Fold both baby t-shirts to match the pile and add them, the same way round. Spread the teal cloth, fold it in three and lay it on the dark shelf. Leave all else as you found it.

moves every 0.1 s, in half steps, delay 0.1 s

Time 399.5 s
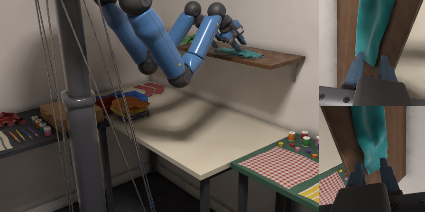C520 R586587661554574540560433544030e512600599 L564587691554574539440567456030e479603667

R530494531495500505500 L532496530495500507500
R541492541493500507500 L540496539494500509500
R543492543494500509500 L541494543493500507500
R538494539494500509500 L539496541493500507500
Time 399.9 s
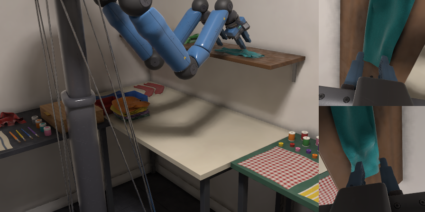C520 R593586669550579537563438547030e519593605 L572586698550579537436562454030e486599671

R531498535493500507500 L533502534494500509500
R524502530495500507500 L528506529493500507500
R519508525495500507500 L523512524495500505500
R514510520497500505500 L518516517497500505500
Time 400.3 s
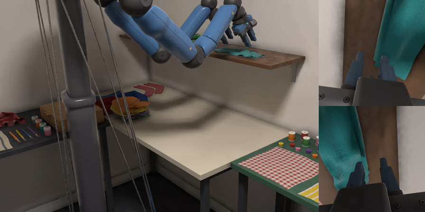C520 R600586676545583533567444549030e526584612 L578587705545583533433556451030e494593676

R507512513498500502500 L510518510
R501514506 L505516503
R500514502 L500518500500500500500
R498514502 L500518500
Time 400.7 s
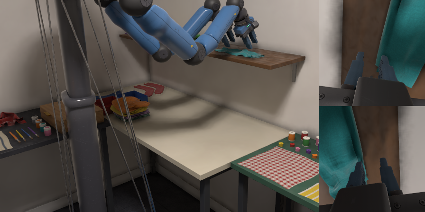C520 R602589679543585531568447550030e527581614 L581591708543585531432553450030e495592678

R498512502 L500514500
R500508502 L500508500
R500504500 L500504500
hold
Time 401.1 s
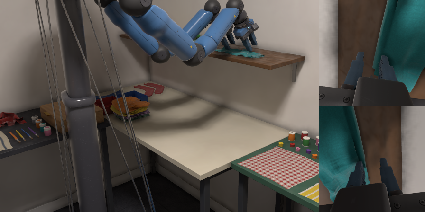C520 R602592679543585532568447550030e527582614 L581595708543585531431553450030e494593677

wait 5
L500498498
hold
hold
hold
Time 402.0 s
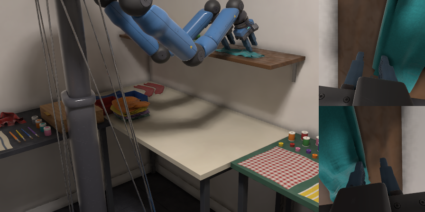C520 R602592679543585532568447550030e527582613 L581594708543585531431553450030e494593677

R500502500
R500506500 L498500500
R498508498 L498502500
R498510498 L500504500
R498508500
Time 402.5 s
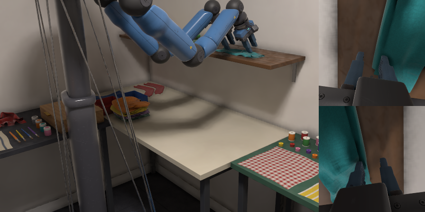C520 R602593679543585532568447550030e526583613 L581595708543585531431553450030e493593677

R500506500 L500502500
hold
hold
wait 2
R502500498
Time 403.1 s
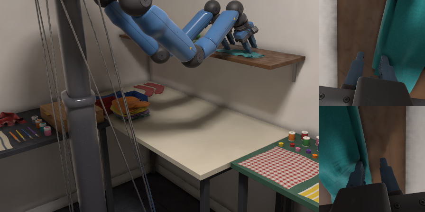C520 R602595679543585532568447550030e526583613 L581595708543585531431553450030e493593677

R505500493
R508500486
R511500484
R515500481
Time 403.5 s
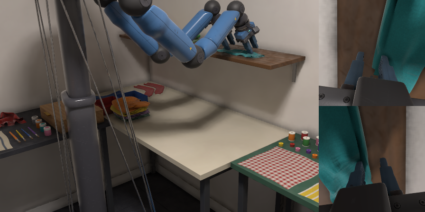C520 R603595677543585532568447550030e526584612 L581595708543585531431553450030e493593677

R518500476
R517500474
R516500477
R514500479
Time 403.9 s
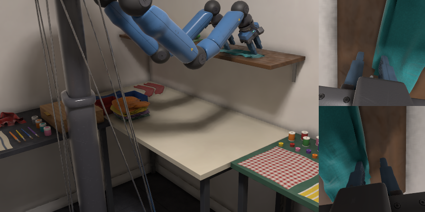C520 R607595672543585532568447550030e528584609 L581595708543585531431553450030e493593677

R513500481
R509500486
R507500493
R504500497
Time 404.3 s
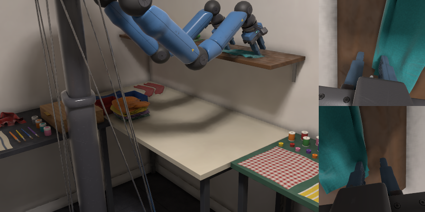C520 R609595668543585532568447550030e529585607 L581595708543585531431553450030e493593677

hold
hold
R498490500 L498492500
R498480498502500498500 L498480500502500498500
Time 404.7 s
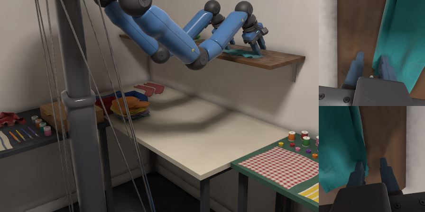C520 R609595668543585532568447550030e529584607 L581595708543585531431553450030e493593677

R498474498504500497500 L500470498503500495500
R495470497503500495500 L495464495503500495500
R488468490505500493500 L486466491505500493500
R479472484507500493500 L479472484507500493500
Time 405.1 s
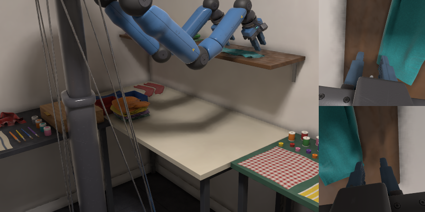C520 R609588668545583534566443549030e530584607 L581588707546583533433556451030e495592677

R469478477507500493500 L469478475506500491500
R464482472506500491500 L462482471506500491500
R457490470506500491500 L453490468506500491500
R453496466506500491500 L450496465506500491500
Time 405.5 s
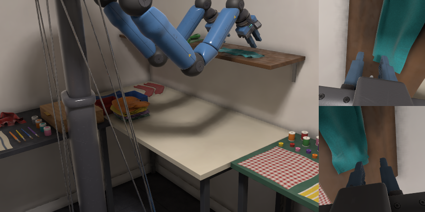C520 R603584663550578537563438546030e525590604 L574584703551578537437562454030e490596674

R450500463506500491500 L448498463507498493500
R452500462507500493500 L448498463507500493500
R462500471505500495500 L458500472505500493500
R474500481503500495500 L472500481503500495500
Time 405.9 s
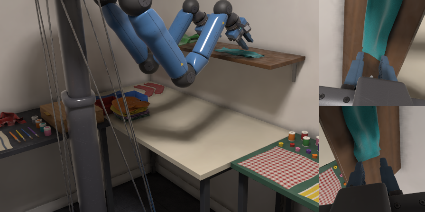C520 R592584655555572541558431543030e516599597 L563583695556572541441569457030e480603668

R486500491 L488502492
L498502498
hold
hold
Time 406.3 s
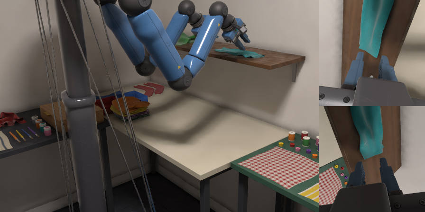C520 R588584652557571542557429542030e512601594 L559584692557571542443571458030e476605667

hold
hold
R500498498
hold
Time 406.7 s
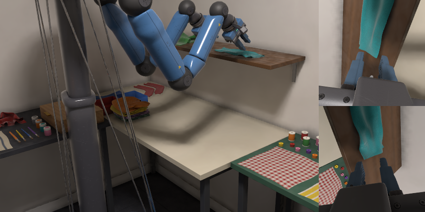C520 R588584652557571542557429542030e513601595 L559583692557571542443571458030e476605667

hold
hold
R499500516498500502500 L492502502
R499500537497500505500 L484502503
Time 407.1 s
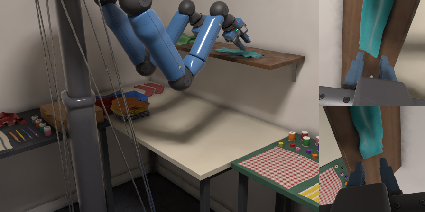C520 R588584653557571542557429542030e513601594 L559584692557571542443571458030e476605667

R497500558495500505500 L473504505502500498500
R498500574493500507500 L463508507
R497502578494500509500 L457510508
R498502572493500507500 L454510507502500498500
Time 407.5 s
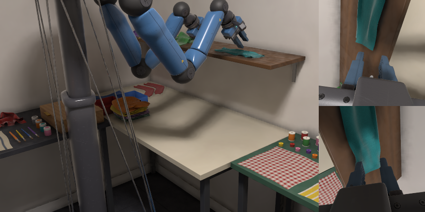C520 R588584664553575539560434544030e516596603 L553585693558570542444572459030e471607667

R498506562495500507500 L456510506
R496508552497500507500 L460508506
R497512539497500505500 L470504502502500500500
R499516529497500505500 L482502501
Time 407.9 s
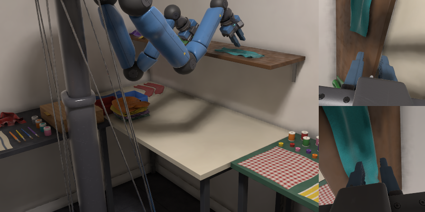C520 R588586680549580536564440547030e518590612 L543587695559569543445573460030e461610668

R500518520 L492502502
R502522510
R501524504
R500524502 L500500498
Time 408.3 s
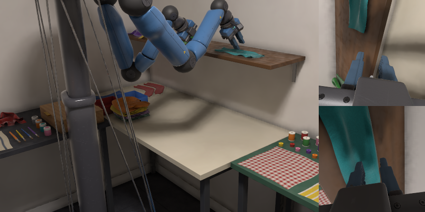C520 R588590684547581535565441548030e518588614 L541587695559568543445573460030e458611667

R500518502
R502512502
R502506502
hold
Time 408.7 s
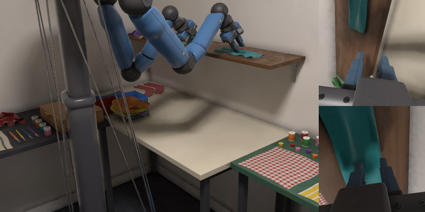C520 R589594684547581535565441548030e517590613 L541587695559568543445573460030e458611667

R500486500
R500472498502500498500
R500466498503500495500
R499466494503500495500
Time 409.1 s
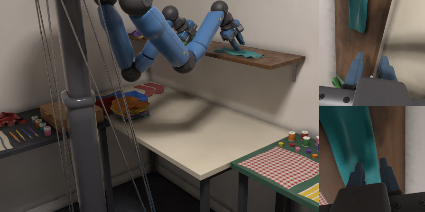C520 R589591684548580536565440547030e517589613 L541588695559568543445573460030e458611667

R495472483503500495500
R492482467505500493500
R484490448507500493500
R479492435507500493500
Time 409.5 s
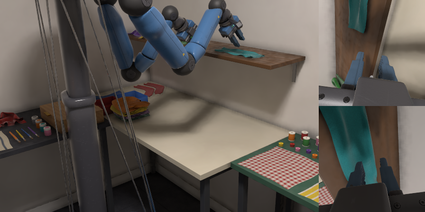C520 R588586680551577538562436546030e517591612 L541588695559568543445573460030e458611667

R478492429505500493500
R479494433505500493500
R482496449503500493500
R487498466501500496500
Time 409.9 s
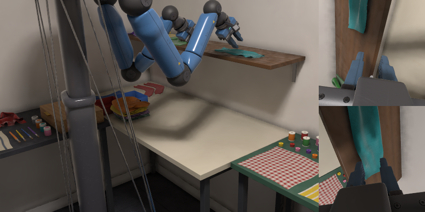C520 R582584664556572542558430542030e511599602 L541587695559568543445573460030e458611667

R495498483
R499500496
hold
hold
